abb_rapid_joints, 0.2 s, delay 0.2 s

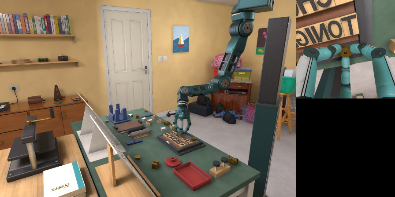R joints -52 13 75 37 -71 110, 274 356 34, 0 0 -100, 42 -91 0, 22, tips 0 -19 152, 17 10 152, -17 10 152. Torso joints 840. Base. Camera -231 1276 526, 62 -74 -26, -77 -64 -3
MoveAbsJ [-52.5,12.6,75.1,37.2,-71.0,110.3], vmax, fine, tool0;
g_MoveTo 22.2;
Set_thumb [0.0,-19.0,151.5];
Set_index [17.0,9.8,151.6];
Set_middle [-17.0,9.8,152.4];
Set_torso [840.5];
Set_base [0.0,0.0,0.0];

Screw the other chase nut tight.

MoveAbsJ [-52.6,12.7,74.9,37.1,-70.7,110.4], vmax, fine, tool0;
g_MoveTo 35.9;
Set_thumb [0.0,-28.2,152.9];
Set_index [23.1,13.5,152.1];
Set_middle [-22.4,13.1,152.3];
